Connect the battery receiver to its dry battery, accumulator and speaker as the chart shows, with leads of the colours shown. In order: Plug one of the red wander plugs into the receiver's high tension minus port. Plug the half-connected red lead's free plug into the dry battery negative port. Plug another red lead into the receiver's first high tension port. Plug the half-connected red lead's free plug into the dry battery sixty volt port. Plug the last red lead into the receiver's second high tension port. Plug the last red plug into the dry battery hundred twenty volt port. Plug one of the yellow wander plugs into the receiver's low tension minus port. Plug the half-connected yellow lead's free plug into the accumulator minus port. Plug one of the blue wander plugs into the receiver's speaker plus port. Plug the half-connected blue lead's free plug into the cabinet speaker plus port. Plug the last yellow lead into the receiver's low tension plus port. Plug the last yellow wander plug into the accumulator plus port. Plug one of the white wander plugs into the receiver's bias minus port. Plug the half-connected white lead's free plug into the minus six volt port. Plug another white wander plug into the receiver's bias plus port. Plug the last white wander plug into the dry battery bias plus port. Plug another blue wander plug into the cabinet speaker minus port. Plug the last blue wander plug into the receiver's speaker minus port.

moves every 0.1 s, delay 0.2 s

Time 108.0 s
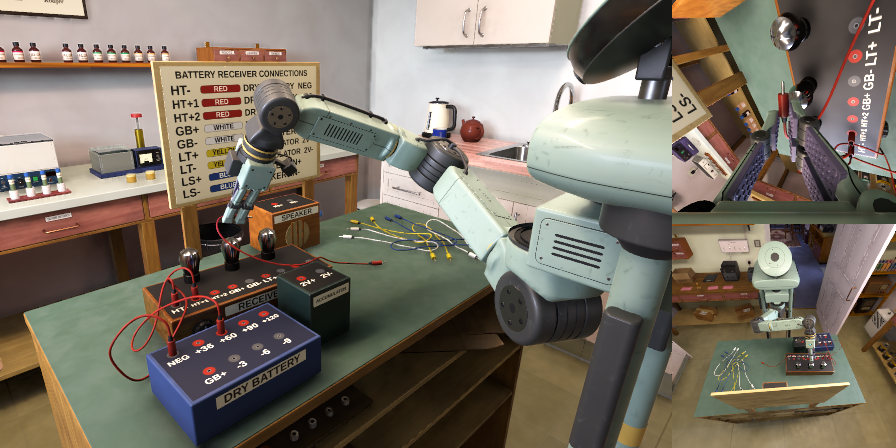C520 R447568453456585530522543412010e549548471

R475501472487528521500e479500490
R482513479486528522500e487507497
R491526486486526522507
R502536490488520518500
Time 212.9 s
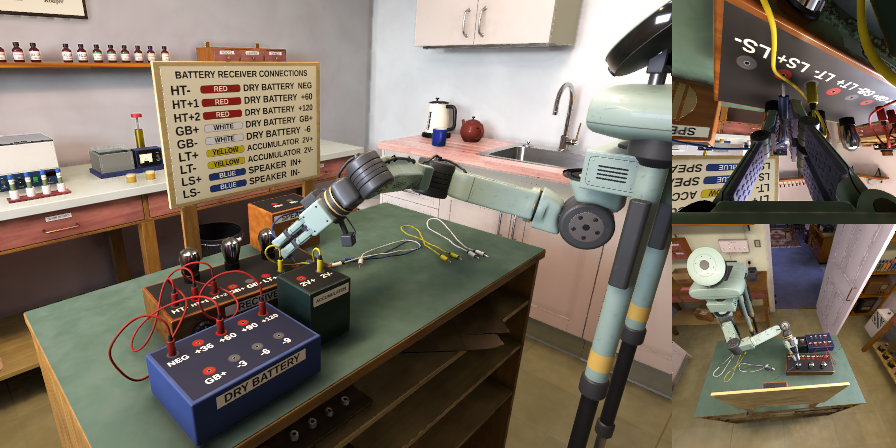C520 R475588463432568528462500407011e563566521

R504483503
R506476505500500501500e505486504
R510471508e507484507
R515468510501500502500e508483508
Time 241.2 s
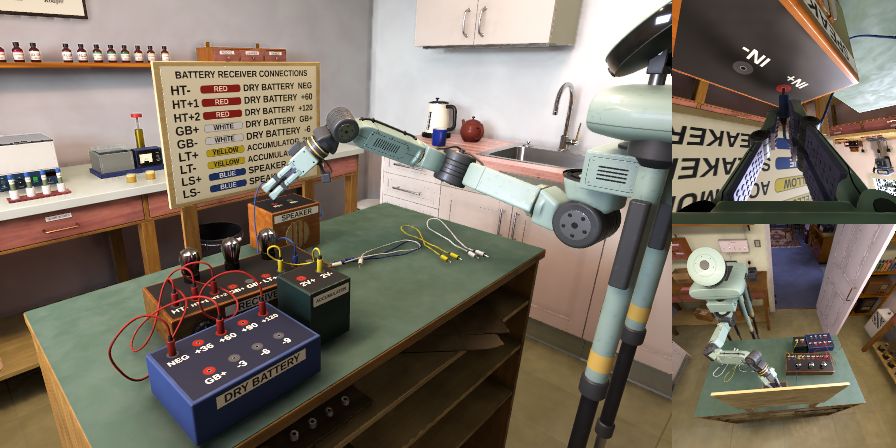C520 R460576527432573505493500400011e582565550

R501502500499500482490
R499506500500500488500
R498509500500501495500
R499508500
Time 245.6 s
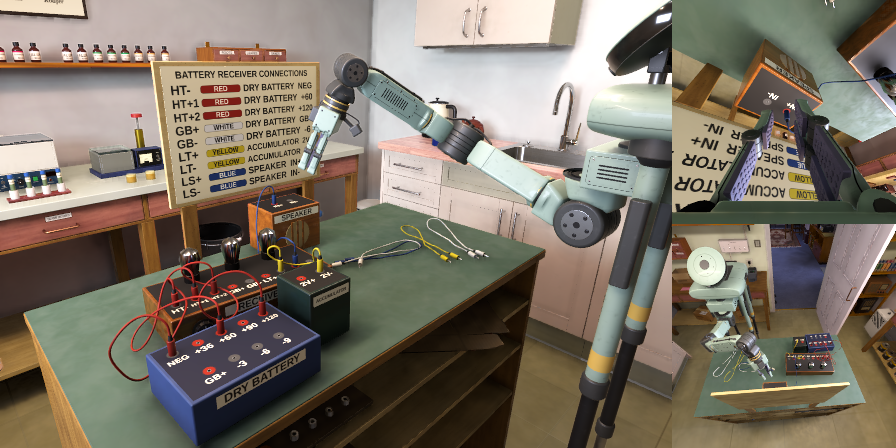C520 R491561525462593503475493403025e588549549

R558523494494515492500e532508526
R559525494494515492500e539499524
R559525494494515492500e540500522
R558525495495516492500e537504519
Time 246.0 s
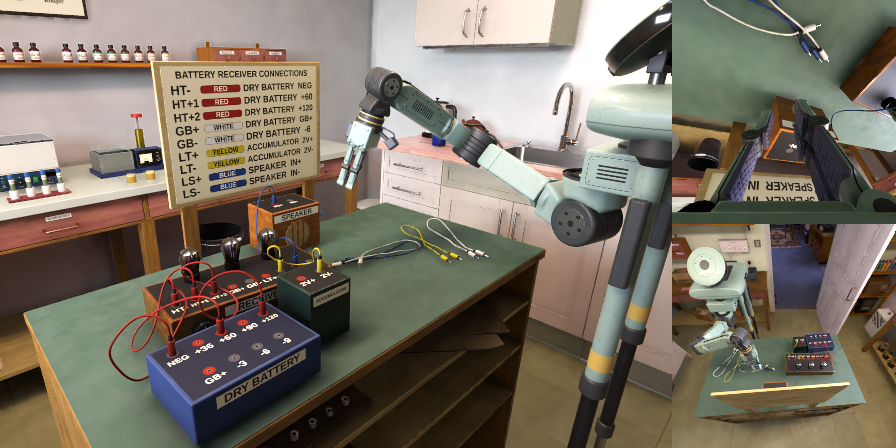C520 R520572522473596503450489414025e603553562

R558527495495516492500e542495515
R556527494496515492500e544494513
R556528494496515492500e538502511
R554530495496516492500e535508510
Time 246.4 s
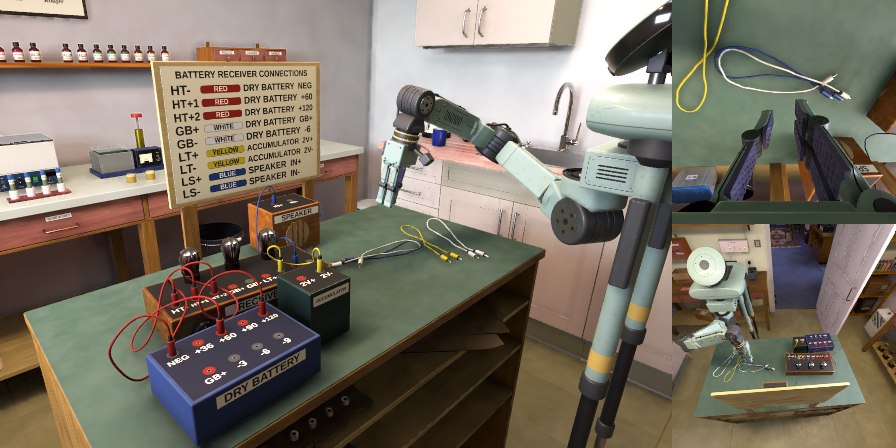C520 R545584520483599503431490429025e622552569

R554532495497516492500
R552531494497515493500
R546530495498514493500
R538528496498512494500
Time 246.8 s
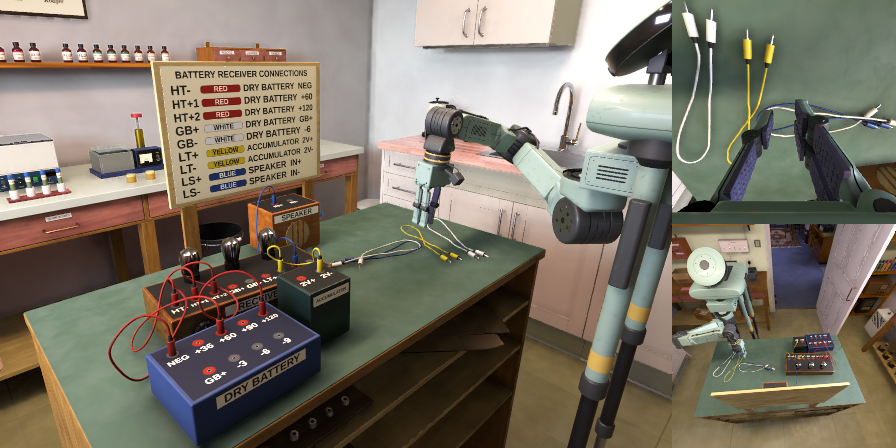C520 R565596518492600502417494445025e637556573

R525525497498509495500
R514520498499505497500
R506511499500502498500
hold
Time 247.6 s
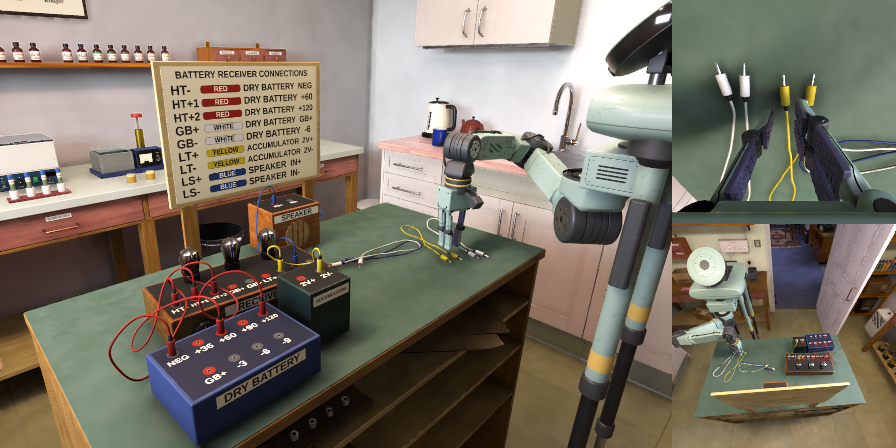C520 R577608517500600500411500455024e645560575

R500511498e501504501
R500508500
R500505501
R500503500
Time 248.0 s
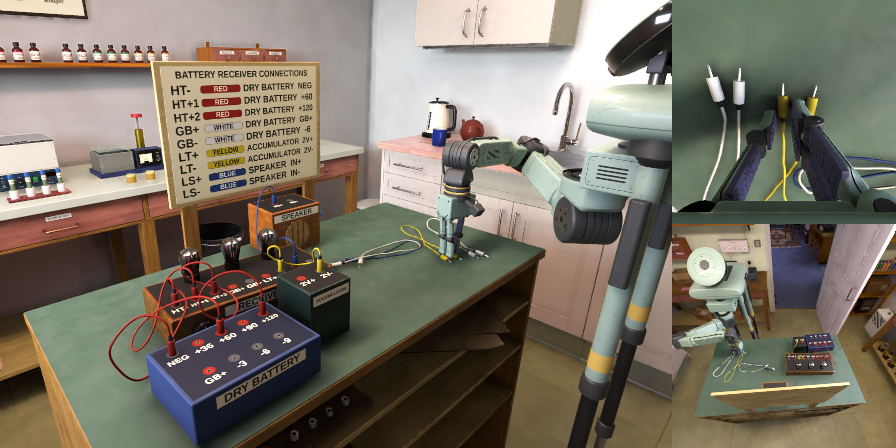C520 R577613515500600500413500450018e644563576

hold
hold
R500500500500500500482
hold
hold
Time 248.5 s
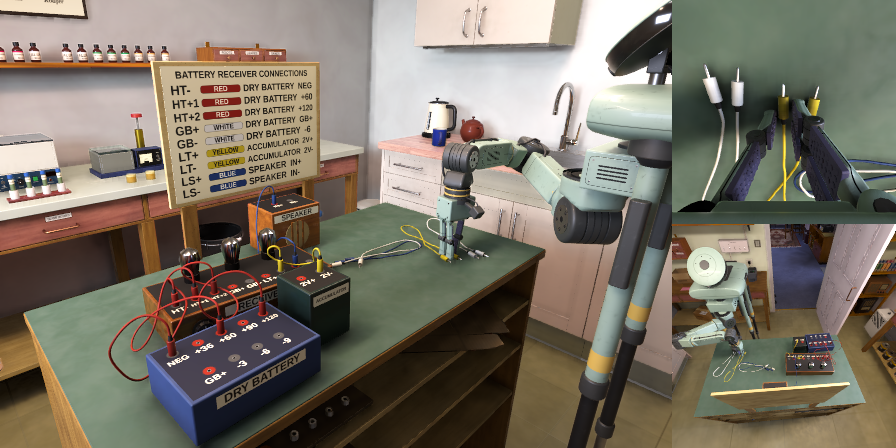C520 R577614515500600500413500450017e644563576

hold
hold
hold
hold
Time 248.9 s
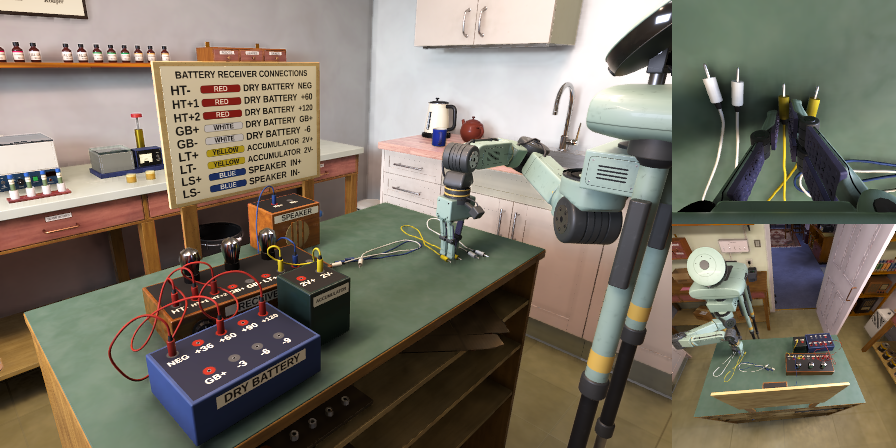C520 R577614515500600500413500450010e644563576

hold
R499488502
R498475503
R497462505
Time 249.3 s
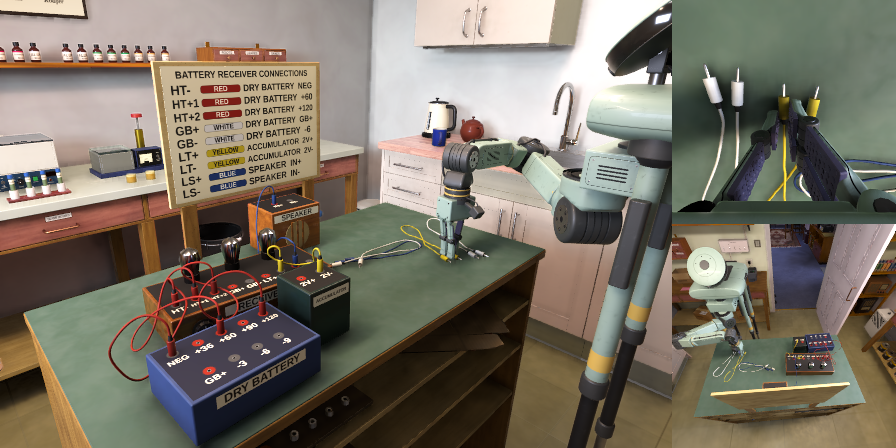C520 R577610516500600500413500451010e644562575

R495452506
R495445507
R495440507
R495437507500499500500e495470489
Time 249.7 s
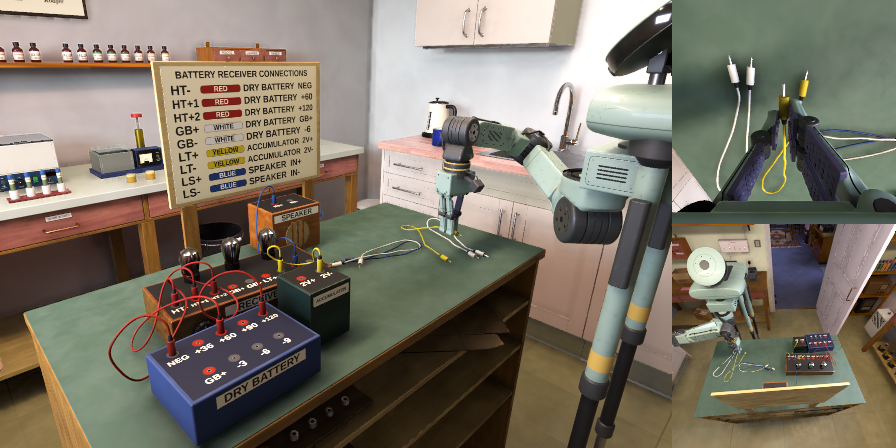C520 R575588519500600499413499450010e643554573

R494438507500497501500e494471488
R492438504500493504500
R489443496499489507500
R480462477499486509500
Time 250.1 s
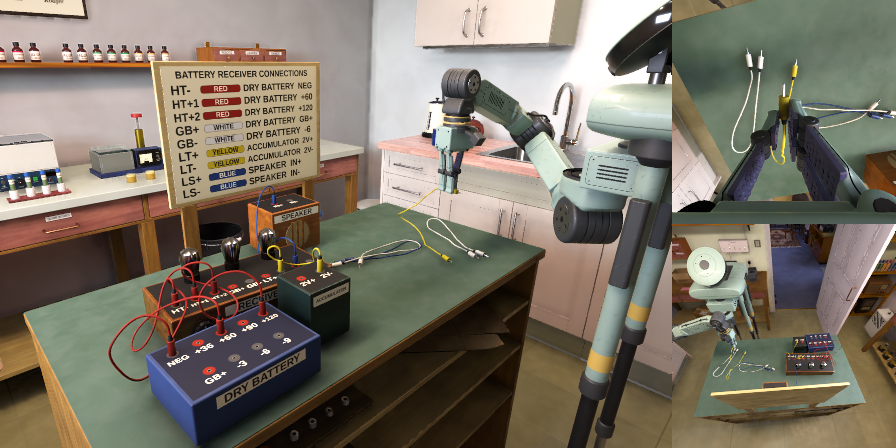C520 R573564521497600499416497446010e641543569

R469484458500486509500
R461496449501486509500
R458500449500486510500e459489484
R456500452500486510500e461491482
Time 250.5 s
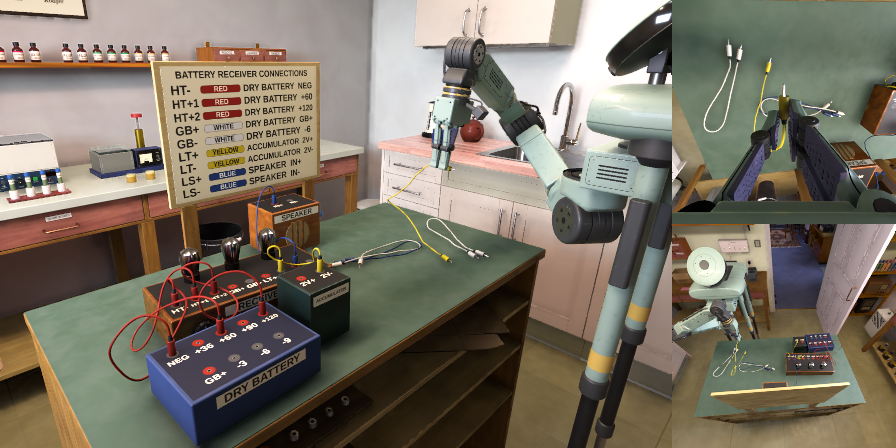C520 R561554506485599497430487430010e626537563

R453500455500486511500e452501482
R450501458501486511500e448509481
R448502461501487511500e451509478
R446501462502487511500e450514475
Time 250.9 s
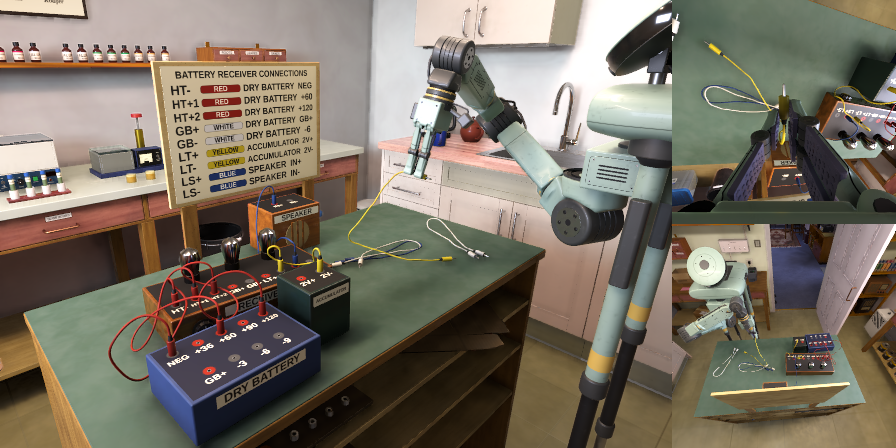C520 R541554486472596493448479417010e606536555

R445501464503487511500
R443502468503487511500
R442501470503487511500e463514471
R442501472504488511500e465516470
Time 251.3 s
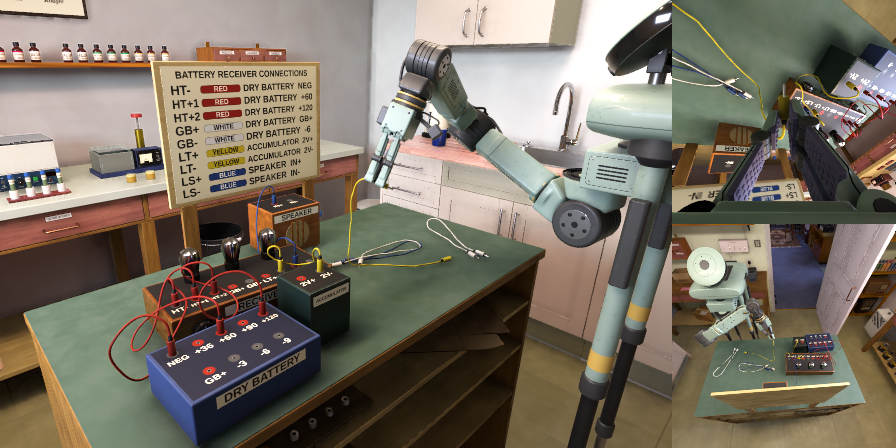C520 R514554469459591490472477407010e587540542

R440503474505488512500e470512469
R440502476505488512500e474512470
R440503478505488512500e473518468
R438508479505489512500e475517467
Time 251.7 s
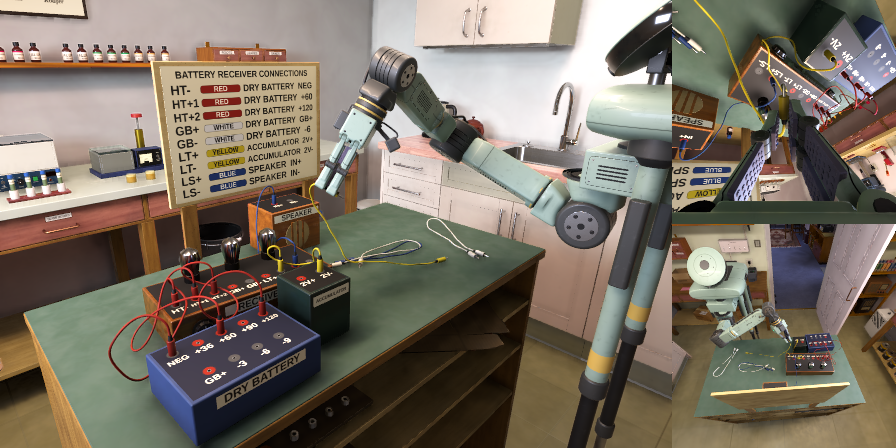C520 R488554457447584487493481402010e573545528

R439513481506490512500e481514470
R440515483506489512500e484514471
R444520485507489513500e485516474
R461537491507490512500e491526497
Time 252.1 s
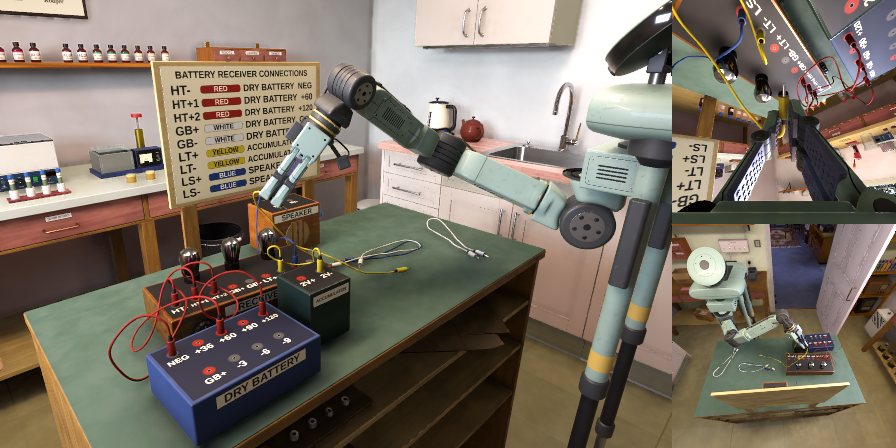C520 R465558450438577484510488401010e564551513

R483550497507491511505e497531520
R500551503504494508500e502529530
R511545504
R514534503501499501500
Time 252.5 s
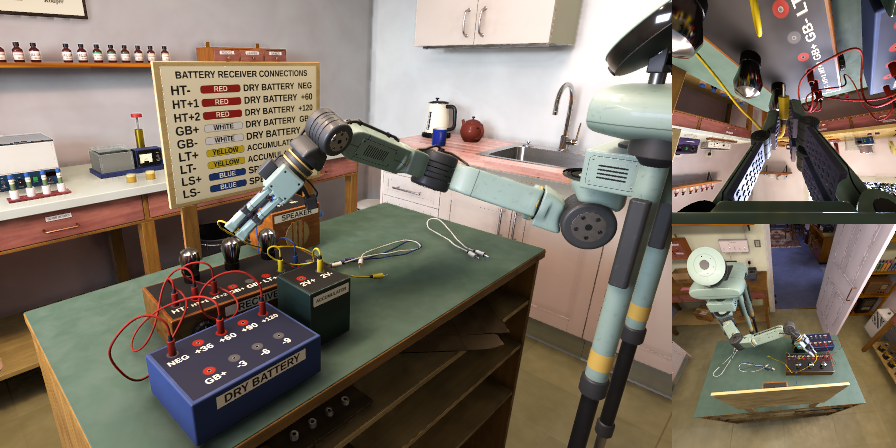C520 R456577447429568483523500403010e562563517

R512523503
R507513502500500499500
hold
hold
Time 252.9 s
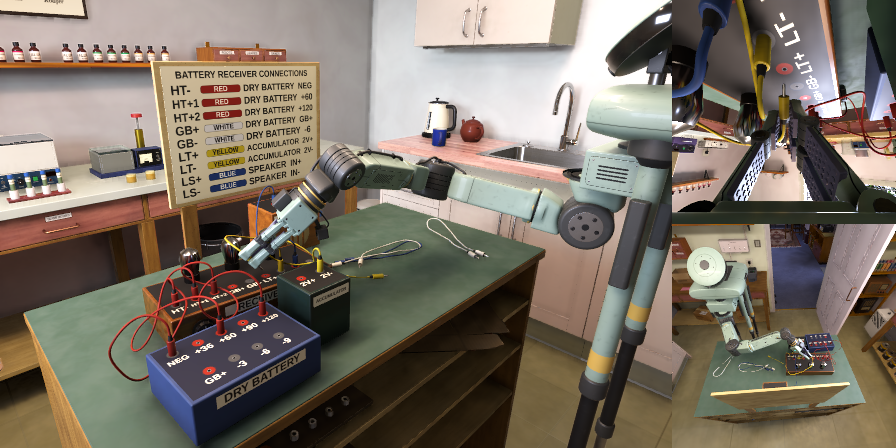C520 R461588448429568483524500403010e563569524

hold
R501503501499500505500
R502505501498500509500
R501506501
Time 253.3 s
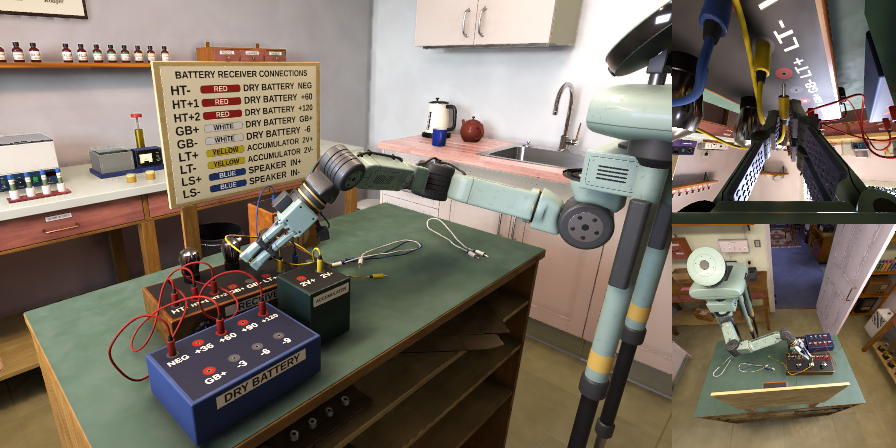C520 R461588448427566482524500403010e564570525

R501505501
R503504500500500500500
R503503500
R502504501
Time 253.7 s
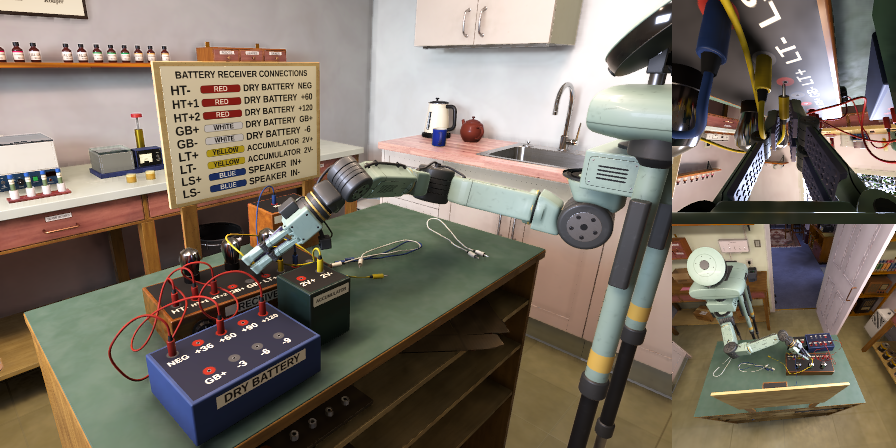C520 R462590449423562481524500403010e565572528

R500503501
R499502501e501497501
hold
hold
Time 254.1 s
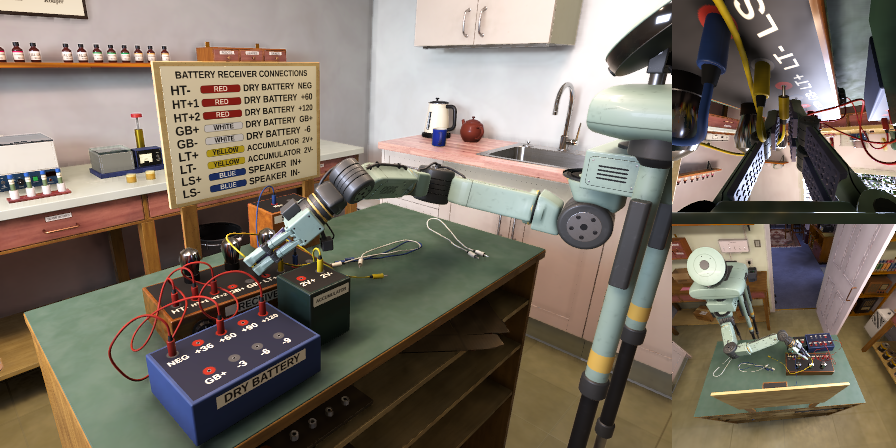C520 R462591449424562481524500403010e565572529

hold
R502501501
R505500502
R506498502501500496500
R506498502502500491500
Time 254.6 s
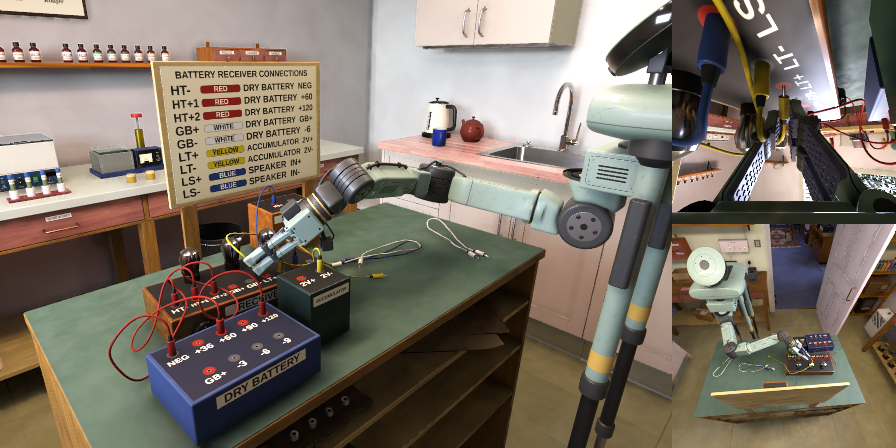C520 R463591449423561481524500403011e565572529

R505499502503501488500
R505500502504501487500
R504501502504500487500
R504501501504500486500
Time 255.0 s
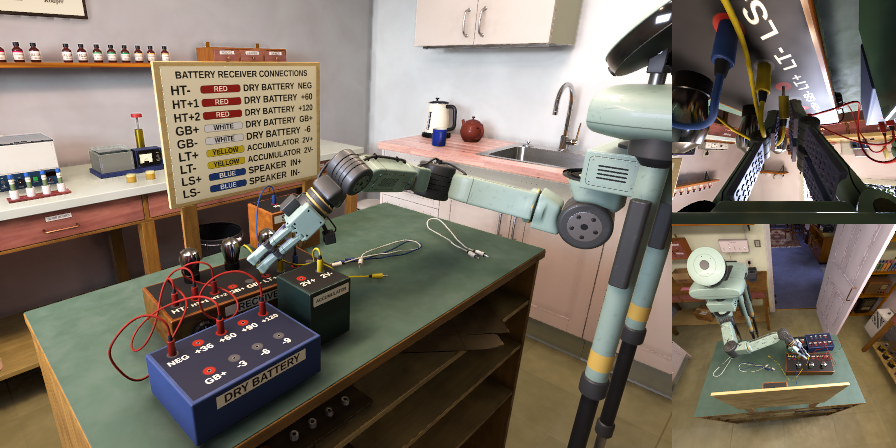C520 R464590449432571483523500403011e564568525

R503501501504500485500
R501502501504500486490
R500506500502500491500
R500510500501500496500
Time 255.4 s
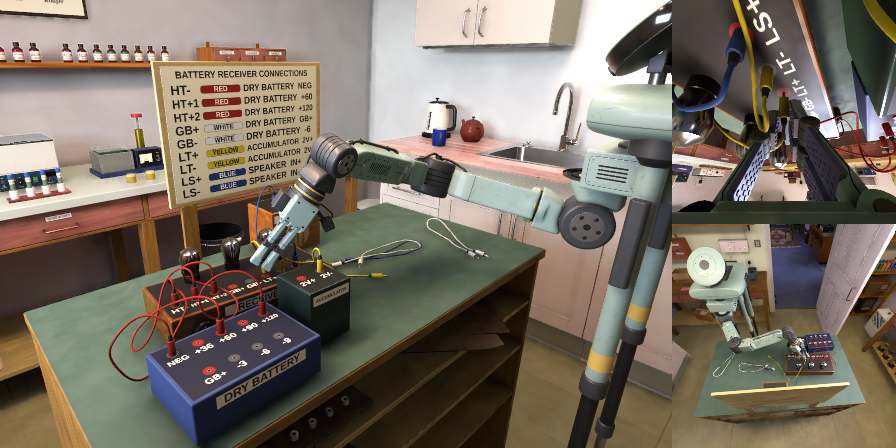C520 R465589450447584487524500403011e561564515

R500510500
hold
hold
hold
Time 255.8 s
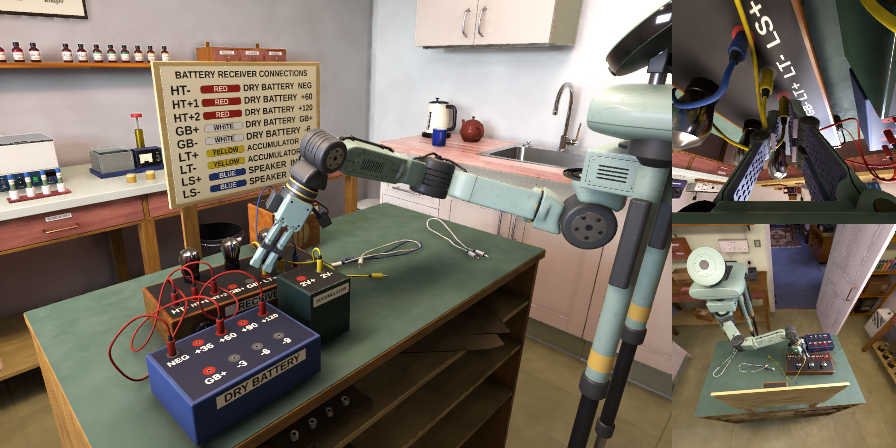C520 R465590449451586488524500403010e560564514

hold
R500510500e500499500
R500513500e499501500
R499515500
R499516500
hold
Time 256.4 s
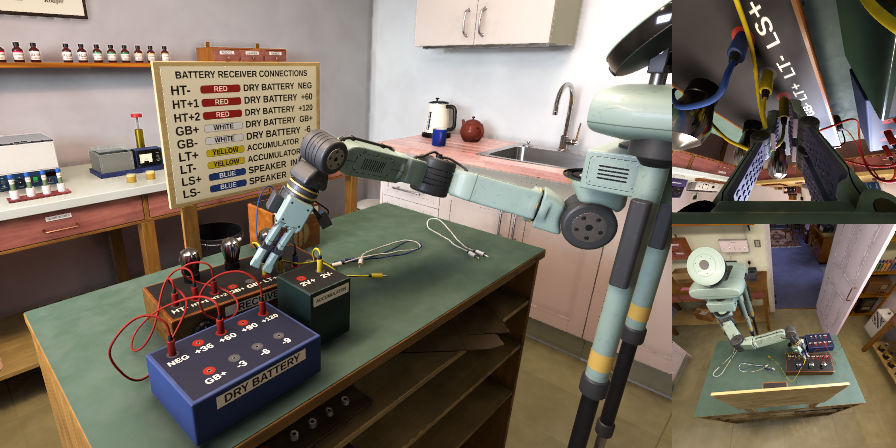C520 R465591449451586488524500403010e560564514

R499512500501500498500
hold
hold
R499508500500500499500
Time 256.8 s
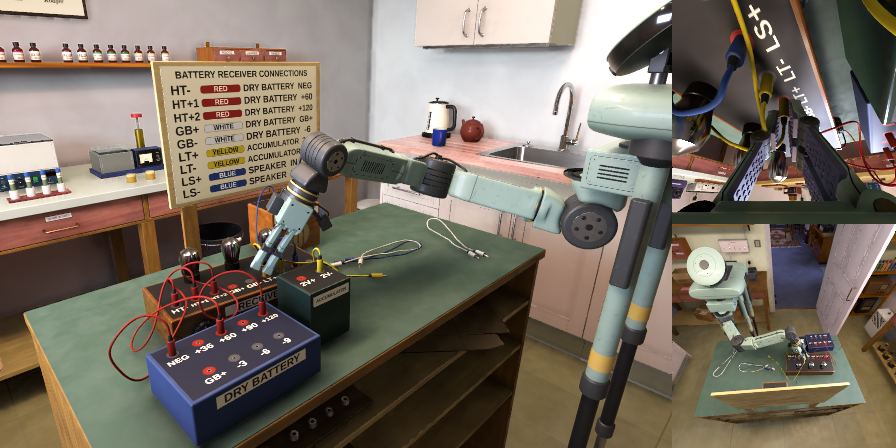C520 R465592449451586488524500403010e560564514

R499504500500500500504
R499501500
R499499500500500500500
R499498500
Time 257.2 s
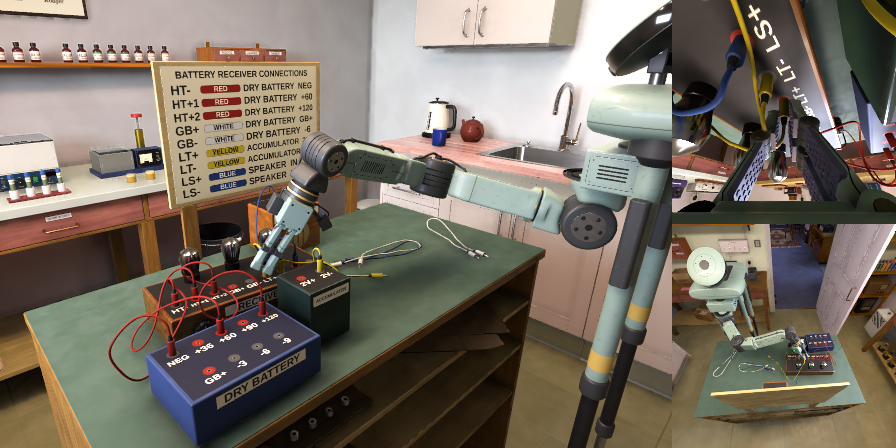C520 R465592449451586488524500403010e560564514

hold
R500498500500500501500
hold
hold
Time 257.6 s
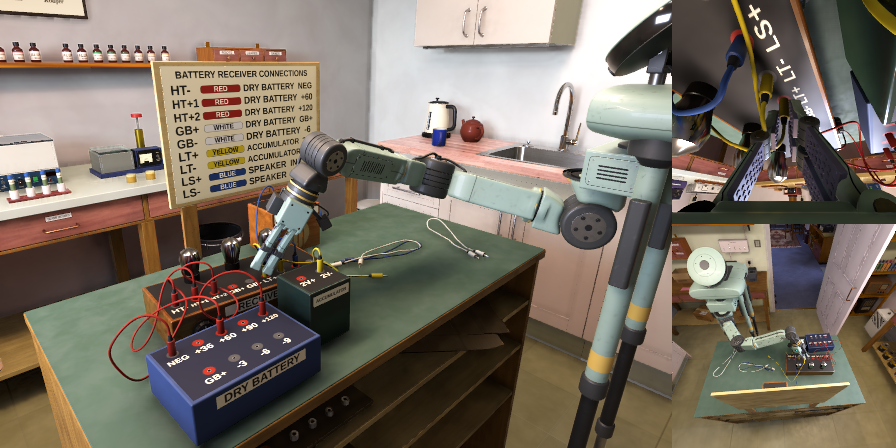C520 R465592450451586488524500403011e560564514

hold
R500500500500500500500
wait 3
R500500500500500500510
R500500500500500500508
hold
hold
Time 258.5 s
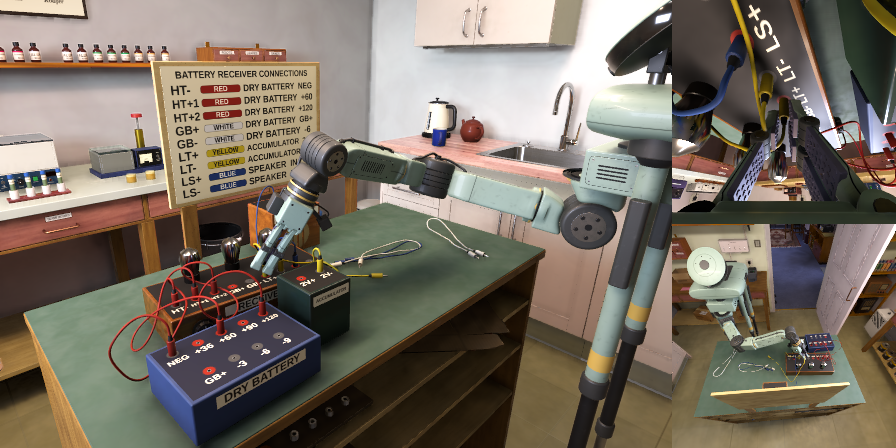C520 R465592450451586488524500403012e560564514

hold
hold
R508490502500500501506
R517479504
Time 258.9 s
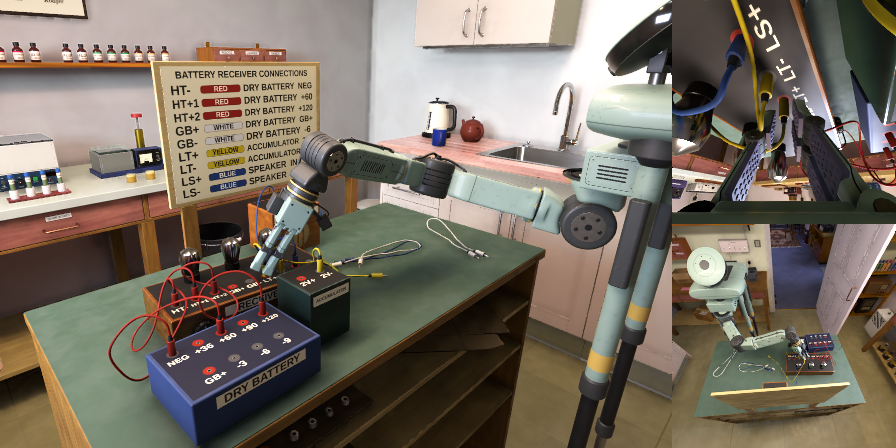C520 R465592450451586488524500403019e560564514

R526468507
R531461508500500499500e512480516
R527451507500500498500e511472506
R523446507500501496500e509469496
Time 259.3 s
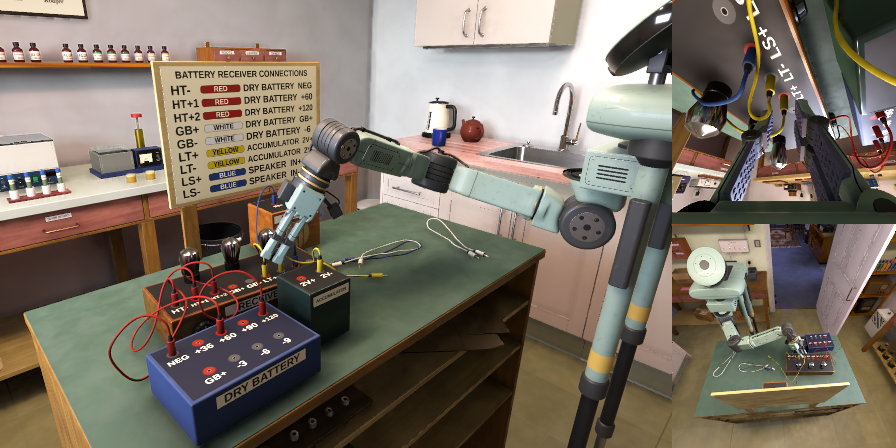C520 R474581452450586488524500403025e564558521

R528454513501502492500e510473498
R535472522502502489500e512481507
R543492532501503488500e516491524
R549509536501503488500
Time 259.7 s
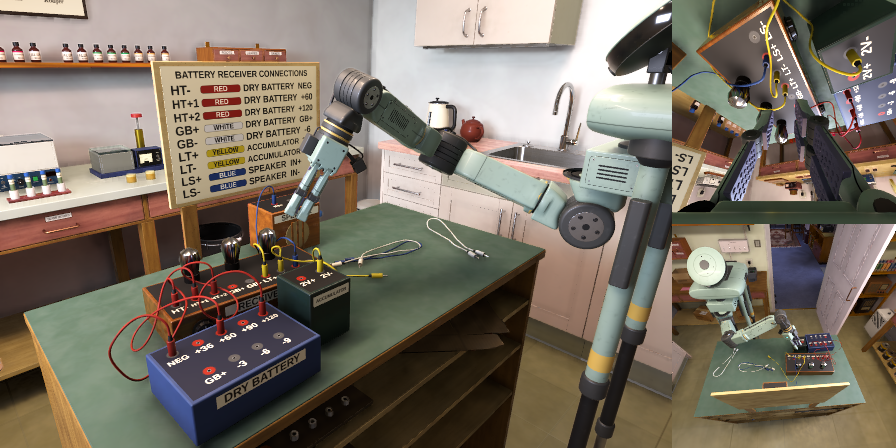C520 R486561457457590490522500402025e569547522

R552517538502503488500
R550521536502503488500
R540534529502503488500e522507532
R529550522502503487500e519507526
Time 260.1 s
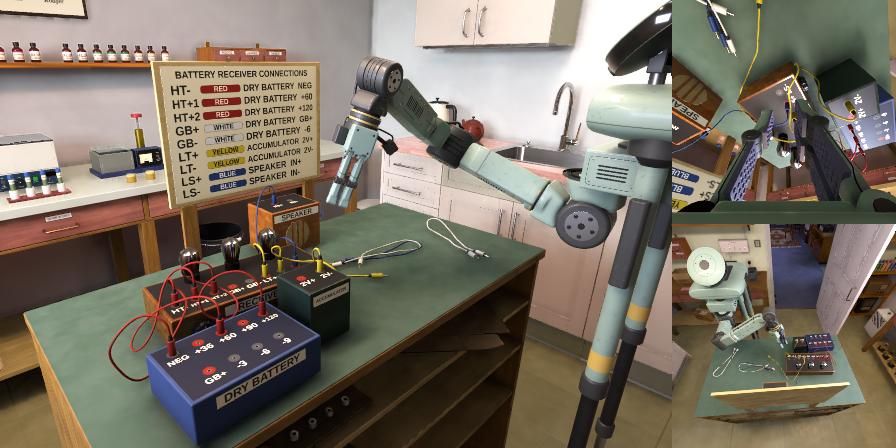C520 R508564472471596493518499402025e577550539

R519559515502503487500e508518518
R513562510502503489500e503518512
R510558507502502490500e504511509
R508547505502502492500e501510505
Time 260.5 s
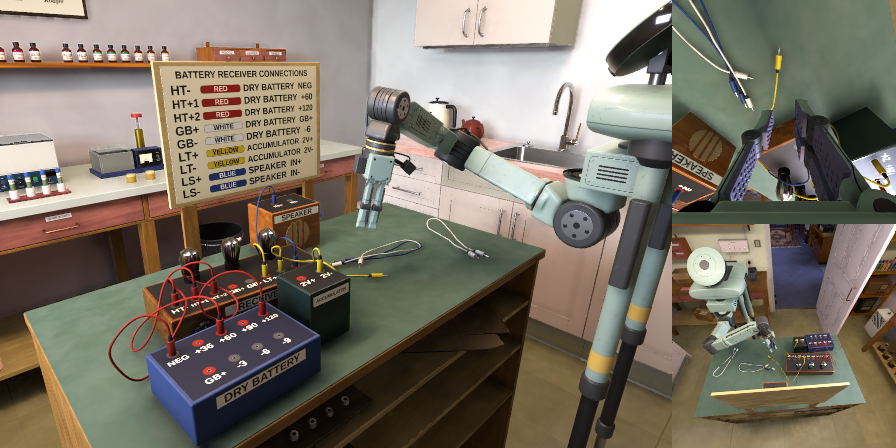C520 R520590481490599498512499401025e583556548

R504536503501501494500e498513503
R502527502500501496500e497511501
R501514501e499506501
hold
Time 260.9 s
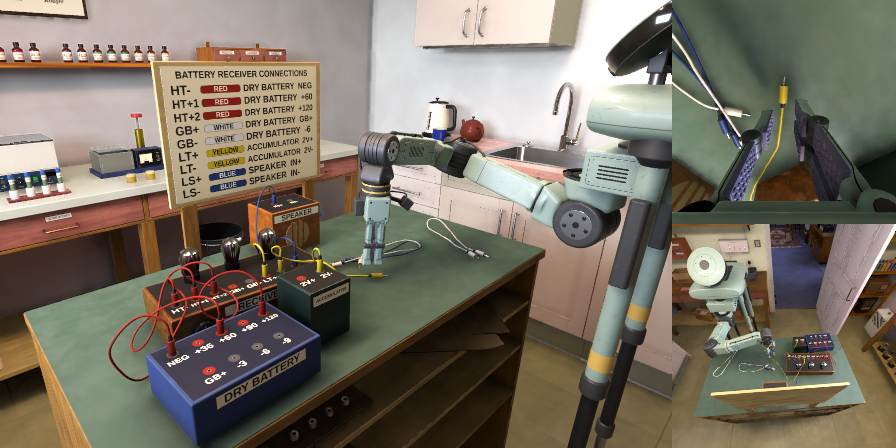C520 R522606483499600500510500401025e582561549

hold
hold
R500504500500503500493
R500509500501506499500
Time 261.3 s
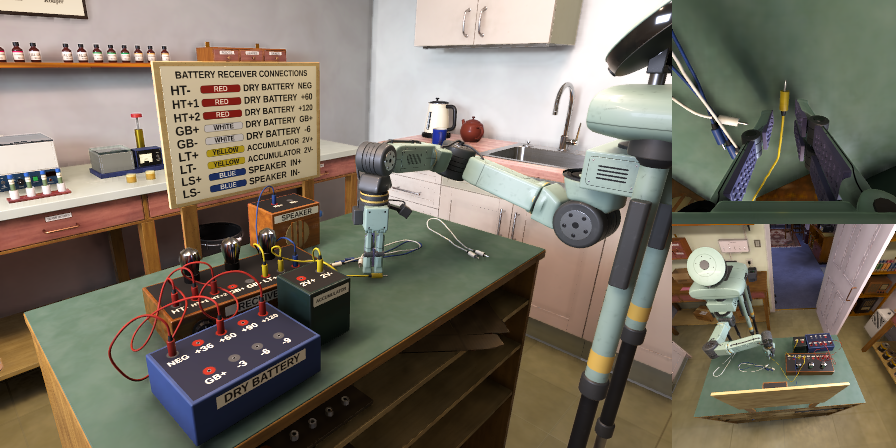C520 R522608483499600500509500400025e583561549

R500512500
R500511500500502500500
R500508500
R500505500
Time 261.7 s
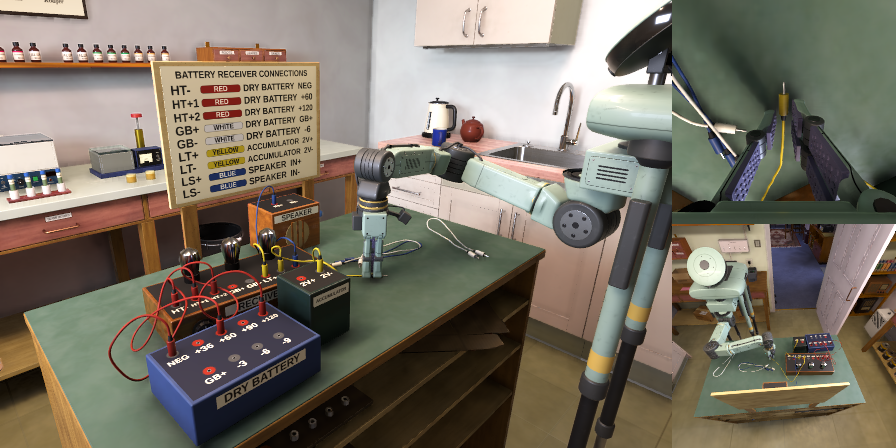C520 R522612483500600500504500400018e582563549

hold
hold
R500500500500500500482
hold
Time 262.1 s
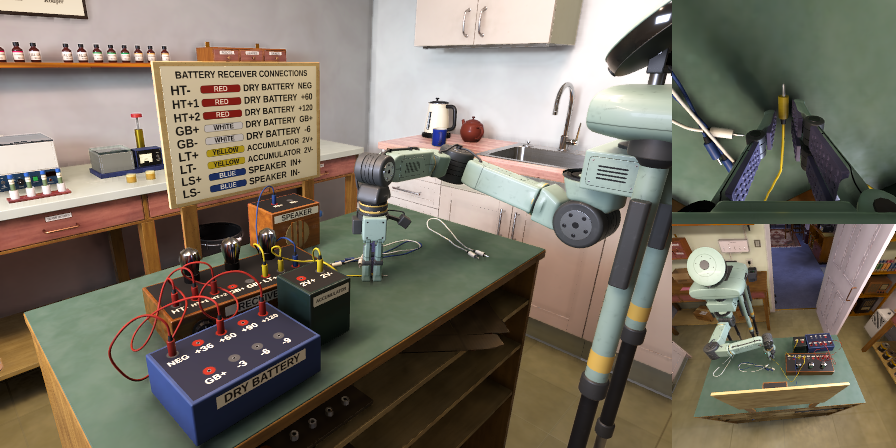C520 R522614483500600500504500400018e582564550

hold
hold
hold
hold
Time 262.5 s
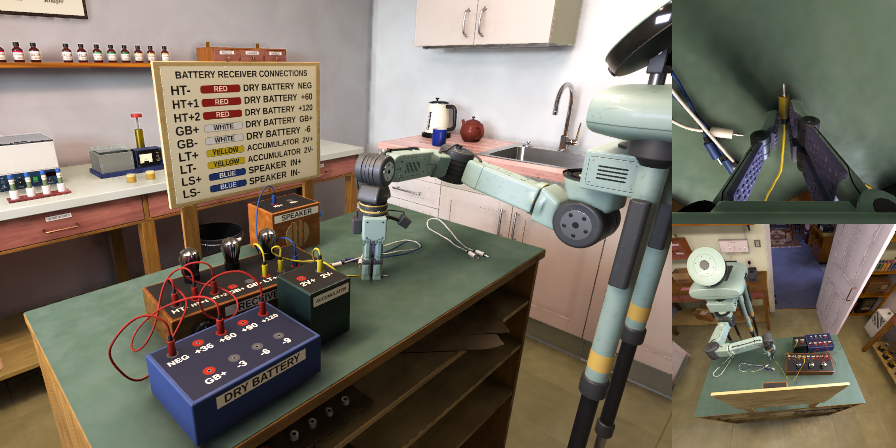C520 R522614483500600500504500400010e582564550

hold
hold
R498493501500499501500
R496485502500499503500
R493473505500500506500
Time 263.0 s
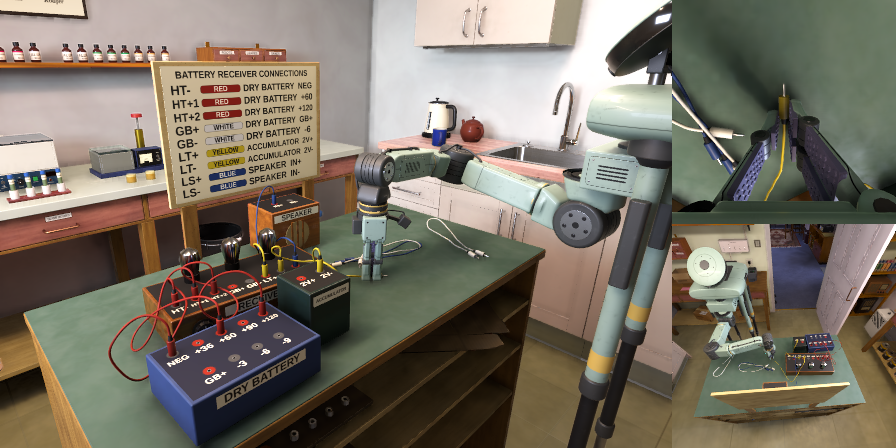C520 R522613483499600500504500400010e582564550

R489462507500500508500e508480501
R486453508499499510500e510477501
R484449509499499511500e509479500
R481451508500499512500e508481499
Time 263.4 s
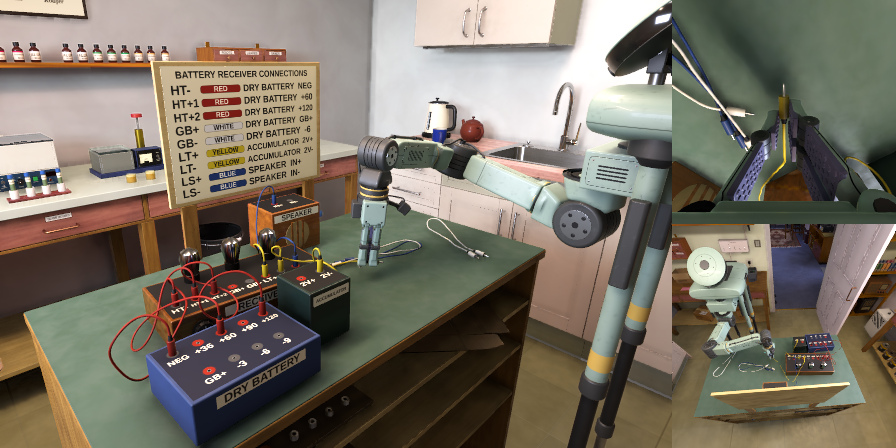C520 R517597486488599499505500400010e585556550

R478452508500500513500e506482497
R478455507499500514500e506484497
R477455507499500514500e506485497
R476455507500500514500e504486496
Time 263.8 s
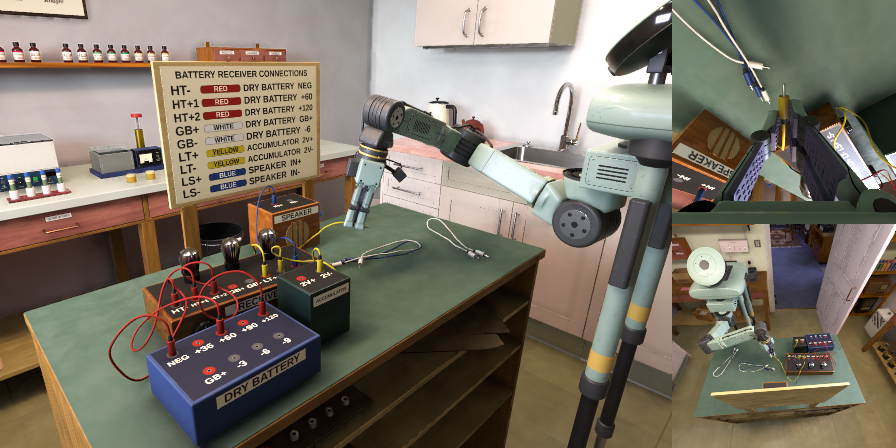C520 R508576489470595498506500400010e588548549

R476456506500500514500e498495495
R475456506499500514500e494501495
R475456506499500514500
R475455504499500515500e494497492
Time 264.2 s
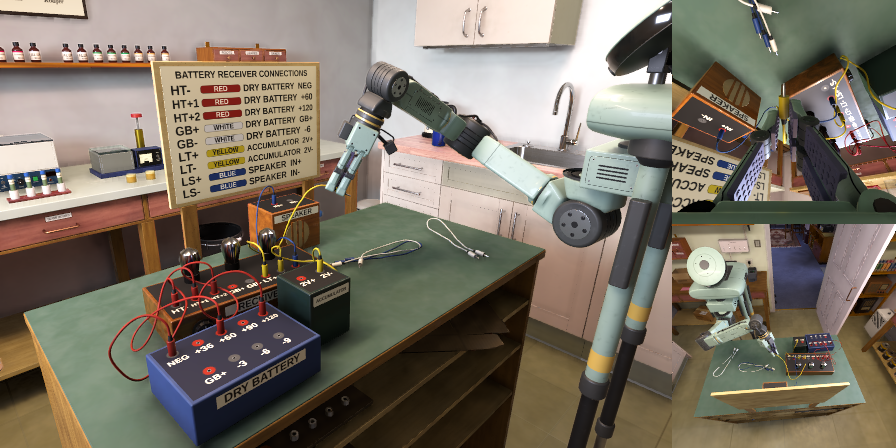C520 R498556492451587497506500400010e587545547

R475453501500500515500e491499489
R475450496500500515500e488497484
R475447491499501516500e486495480
R476446488499501516500e483496476
